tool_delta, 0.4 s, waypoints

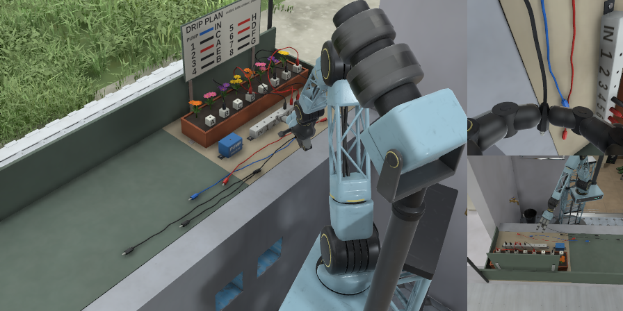R 251 1273 1593, -3 86 51, -43 -48 77, 6, tips 0 -17 157, 30 103 173, 0 13 160, -30 97 176. Camera 2276, 0 65 76, 100 0 0

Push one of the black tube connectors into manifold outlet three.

R450499483480486534494t500516491i500493503m500473482r500498501
